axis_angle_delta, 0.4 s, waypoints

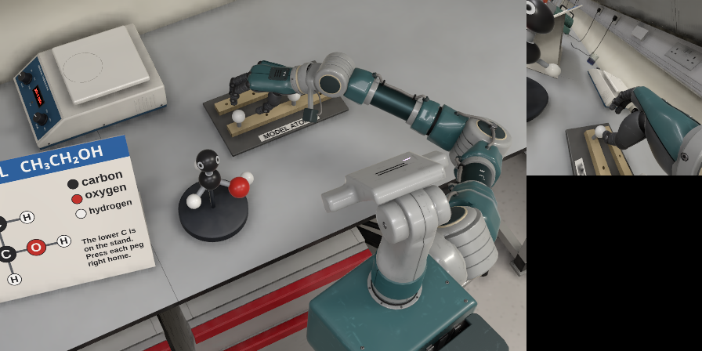R 649 -172 132, 36 27 -89, 69 56 45, 43, tips 15 18 124, 24 75 125, 6 76 125, -10 40 66, -22 39 59. Camera -275 477 1528, 45 -33 -83, -61 -79 -1

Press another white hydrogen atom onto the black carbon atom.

position: 1.0 -0.1 -1.5; rotation: -0.46 -0.88 0.10 16.8; gripper: 4.3; thumb: 0.0 0.0 0.0; middle: -0.1 0.0 0.0; ring: 0.0 0.0 -0.1; little: 0.0 0.0 0.0
